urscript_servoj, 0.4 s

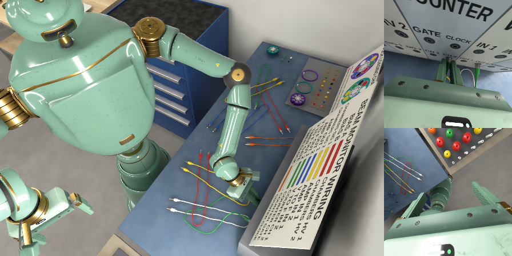R joints 120 48 -100 109 -108 115 -159, 419 -223 405, 0 0 -100, 0 -100 0, 110. L joints 78 35 -118 85 45 -67 -53, 575 277 70, 61 25 -75, 37 -93 -1, 11. Torso joints 427. Base. Camera 746 5 993, -52 23 -82, 55 83 -11
servoj([2.0938, 0.8445, -1.7494, 1.8953, -1.8933, 2.0065, -2.7723]) # right
rq_move(0) # right
servoj([1.3648, 0.6107, -2.0551, 1.4823, 0.7911, -1.1668, -0.9164]) # left
rq_move(230) # left
set_torso([0.427])
set_base([0.000, 0.000, 0.0000])

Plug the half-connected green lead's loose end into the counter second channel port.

servoj([1.3609, 0.6102, -2.0531, 1.4826, 0.7793, -1.1737, -0.9031]) # left
rq_move(191) # left
